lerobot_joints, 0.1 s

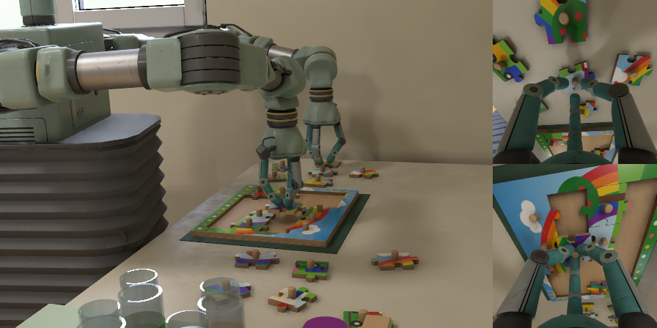R joints 94 11 -104 90 -112 91 100, 494 4 54, -1 0 -100, -65 76 0, 7, tips 0 -10 146, 9 6 147, -12 7 147. L joints 92 50 -103 76 -114 94 10, 561 389 42, 0 0 -100, 98 22 0, 22, tips 0 19 146, 17 -10 147, -17 -9 147. Torso joints 250. Base. Camera 600 -1228 439, -14 96 -24, 99 13 -5
{"right_j1.pos": 94.5, "right_j2.pos": 10.7, "right_j3.pos": -104.2, "right_j4.pos": 89.6, "right_j5.pos": -112.5, "right_j6.pos": 91.5, "right_j7.pos": 100.4, "right_grip.pos": 5, "right_thumb_x.pos": 0.0, "right_thumb_y.pos": -9.7, "right_thumb_z.pos": 146.5, "right_index_x.pos": 9.3, "right_index_y.pos": 5.7, "right_index_z.pos": 146.7, "right_middle_x.pos": -11.5, "right_middle_y.pos": 6.7, "right_middle_z.pos": 146.5, "left_j1.pos": 91.6, "left_j2.pos": 50.0, "left_j3.pos": -103.1, "left_j4.pos": 75.9, "left_j5.pos": -114.4, "left_j6.pos": 94.1, "left_j7.pos": 9.9, "left_grip.pos": 16, "left_thumb_x.pos": 0.0, "left_thumb_y.pos": 18.6, "left_thumb_z.pos": 146.3, "left_index_x.pos": 16.9, "left_index_y.pos": -9.7, "left_index_z.pos": 146.5, "left_middle_x.pos": -16.6, "left_middle_y.pos": -9.4, "left_middle_z.pos": 146.8, "t1.pos": 250.2, "forward.pos": 0.0, "left.pos": 0.0, "turn_left.pos": 0.0}

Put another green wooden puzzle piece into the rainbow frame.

{"right_j1.pos": 93.9, "right_j2.pos": 10.8, "right_j3.pos": -104.5, "right_j4.pos": 89.9, "right_j5.pos": -113.4, "right_j6.pos": 90.8, "right_j7.pos": 101.6, "right_grip.pos": 0, "right_thumb_x.pos": 0.0, "right_thumb_y.pos": -1.2, "right_thumb_z.pos": 142.1, "right_index_x.pos": -1.8, "right_index_y.pos": -0.4, "right_index_z.pos": 140.6, "right_middle_x.pos": 0.1, "right_middle_y.pos": 0.1, "right_middle_z.pos": 140.1, "left_j1.pos": 90.5, "left_j2.pos": 49.8, "left_j3.pos": -102.9, "left_j4.pos": 75.5, "left_j5.pos": -114.4, "left_j6.pos": 93.1, "left_j7.pos": 10.2, "left_grip.pos": 15, "left_thumb_x.pos": 0.0, "left_thumb_y.pos": 18.7, "left_thumb_z.pos": 146.3, "left_index_x.pos": 17.3, "left_index_y.pos": -10.1, "left_index_z.pos": 146.9, "left_middle_x.pos": -16.8, "left_middle_y.pos": -10.0, "left_middle_z.pos": 147.0, "t1.pos": 250.2, "forward.pos": 0.1, "left.pos": 0.2, "turn_left.pos": 0.0}
